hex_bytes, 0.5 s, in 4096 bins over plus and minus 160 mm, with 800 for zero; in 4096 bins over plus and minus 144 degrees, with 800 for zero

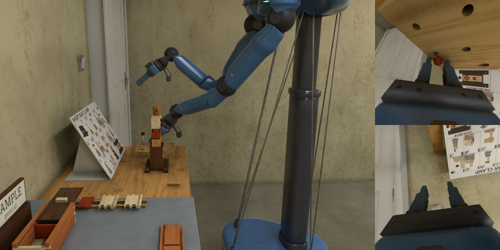R -254 184 1793, -76 65 -3, 3 0 -100, 48. L -182 490 1750, -57 76 30, -47 0 -89, 30. Base. Camera 540, 0 23 97, 100 0 0

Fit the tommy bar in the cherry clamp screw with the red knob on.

80D8147FC8088007C57D27B381379F8037FD7F9FFF800800800
